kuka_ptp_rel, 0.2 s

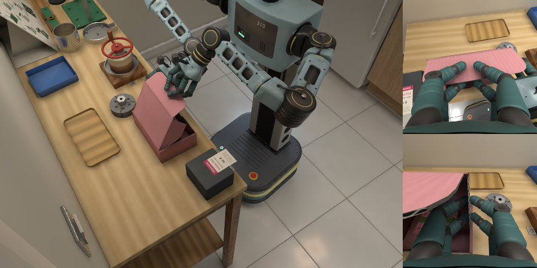R joints 114 32 -121 130 -145 85 27, 516 -111 128, 87 -12 -48, -13 -99 1, 0, tips 18 -7 130, 19 6 130, -19 7 131, -19 -6 131. L joints 92 30 -74 118 -120 88 -23, 492 6 210, 64 -22 -74, -32 -95 0, 11, tips 19 14 130, 19 -14 131, -19 -14 131, -19 14 131. Torso joints 643. Base. Camera 940 683 1070, -38 -46 -81, -75 66 -2

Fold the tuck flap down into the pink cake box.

L: PTP_REL {A1 -0.53, A2 0.34, A3 -0.82, A4 1.43, A5 -1.77, A6 -0.07, A7 1.40}
L: GRIP(11.5)
